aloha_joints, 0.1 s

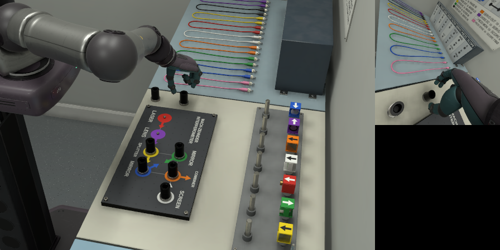R joints 29 80 67 125 -137 47 75, 408 248 66, 3 3 -100, 71 71 4, 48, tips 15 15 125, 24 78 126, 6 78 126, -10 40 66, -22 39 59. Torso joints 787. Base. Camera 679 -925 915, -16 75 -64, 98 22 0
[0.502, 1.391, 1.172, 2.186, -2.388, 0.813, 1.309, 0.50, 0.015, 0.015, 0.125, 0.024, 0.078, 0.126, 0.006, 0.078, 0.126, -0.010, 0.040, 0.066, -0.022, 0.039, 0.059, 0.787, 0.000, 0.000, 0.000]

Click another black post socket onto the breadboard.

[0.492, 1.454, 1.126, 2.154, -2.464, 0.811, 1.318, 0.38, 0.015, 0.021, 0.125, 0.024, 0.073, 0.126, 0.006, 0.072, 0.126, -0.010, 0.040, 0.066, -0.021, 0.040, 0.059, 0.786, 0.000, 0.000, 0.000]
